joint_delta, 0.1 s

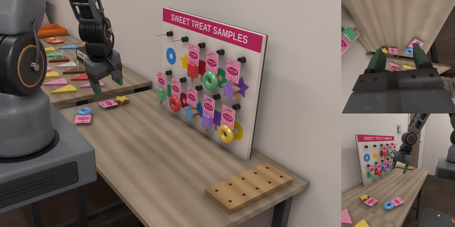R joints -40 27 124 -4 12 126, 386 268 159, 23 17 -96, -96 -10 -25, 66. Torso joints 542. Camera -63 -700 571, 52 73 -43, 82 -57 3

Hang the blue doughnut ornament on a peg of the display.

R461539452516559607500
